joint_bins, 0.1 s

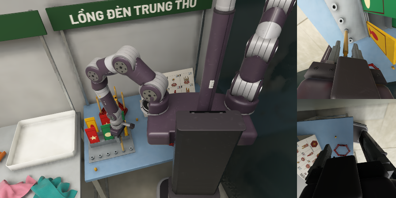R joints 32 16 12 141 1 11 35, 259 -310 384, 0 0 -100, -93 -38 0, 94. L joints 73 45 60 89 -1 -13 -2, 127 404 131, 0 -1 -100, 94 -35 0, 36. Torso joints 965. Base. Camera -590 164 1140, 72 6 -69, 4 -100 -5

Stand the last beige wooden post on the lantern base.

128 128 128 128 128 128 128 255 128 128 127 128 128 129 130 0 128 128 128 128
